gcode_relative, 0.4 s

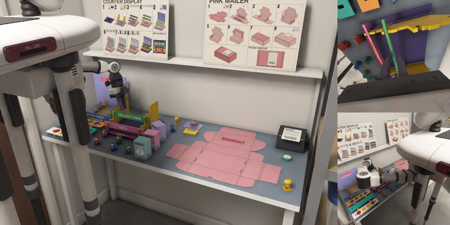R 697 112 129, 0 -17 -98, 100 1 0, 18. Base. Camera -439 -775 737, 80 43 -41, 46 -89 -4

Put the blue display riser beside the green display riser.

G91 G1 X11.8 Y92.2 Z-6.2 A-0.1 B-0.1 C-0.3 S18.0
